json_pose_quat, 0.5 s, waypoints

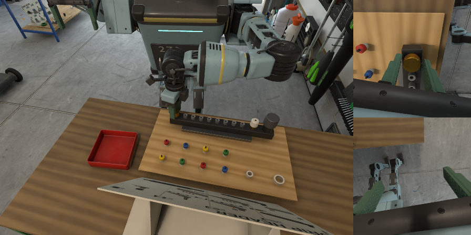R 253 -350 324, 0 0 -100, 0 -100 0, 110. L 413 -4 80, 0 0 -100, -93 36 0, 38. Base. Camera 942 42 629, -67 -5 -74, -7 100 -1
{"right": {"position": [0.253, -0.350, 0.324], "rotation": [0.000, -1.000, 0.000, 0.000], "gripper": 0.110}, "left": {"position": [0.413, -0.004, 0.080], "rotation": [0.002, -0.567, 0.824, 0.000], "gripper": 0.038}, "base": [0.000, 0.000, 0.000]}

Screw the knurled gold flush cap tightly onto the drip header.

{"left": {"position": [0.412, -0.004, 0.080], "rotation": [0.002, -0.917, 0.398, 0.000]}}
